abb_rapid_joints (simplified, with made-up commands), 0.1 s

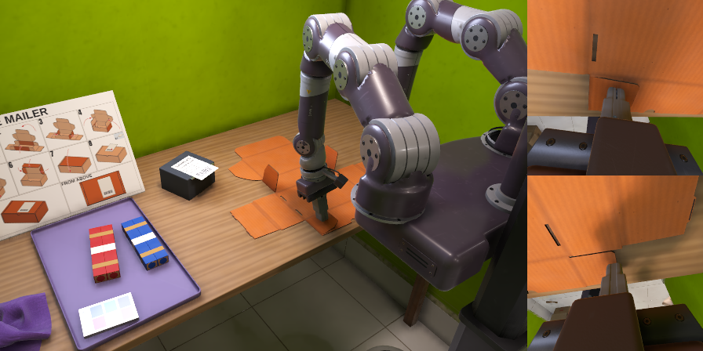R joints 0 51 25 100 8 16 -8, 350 -182 30, -22 4 -98, 0 -100 -4, 0. L joints -14 60 13 105 43 15 -29, 349 73 22, -20 -14 -97, 1 -99 14, 0. Torso joints 771. Base. Camera -356 729 790, 69 -46 -56, -54 -84 2
T_ROB_R: MoveAbsJ [0.3,51.5,25.1,100.1,7.7,16.0,-8.1], v10, fine, tool0;
T_ROB_R: g_MoveTo 0.0;
T_ROB_L: MoveAbsJ [-14.3,59.9,12.7,105.3,43.0,15.4,-28.9], v10, fine, tool0;
T_ROB_L: g_MoveTo 0.1;
Set_torso [771.2];
Set_base [0.0,0.0,0.0];

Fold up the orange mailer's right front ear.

T_ROB_R: MoveAbsJ [2.3,53.7,24.7,98.9,-1.1,15.2,-1.4], v200, fine, tool0;
T_ROB_L: MoveAbsJ [-14.3,60.6,12.9,104.4,43.5,15.5,-29.4], v40, fine, tool0;
T_ROB_L: g_MoveTo 5.0;
Set_base [0.0,-0.1,0.0];
